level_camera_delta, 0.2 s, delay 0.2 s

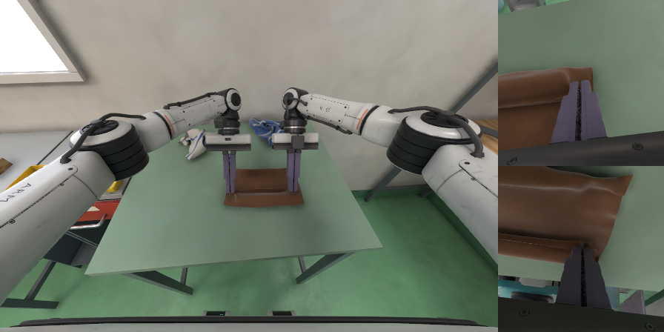R 137 433 301, 1 79 -61, 100 0 2, 2. L -58 433 296, 1 79 -61, -100 -1 -3, 3. Base. Head 0 48. Camera 1316, 0 74 67, 100 0 0

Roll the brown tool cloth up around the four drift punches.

R507501502500500500525 L492502501500500500526
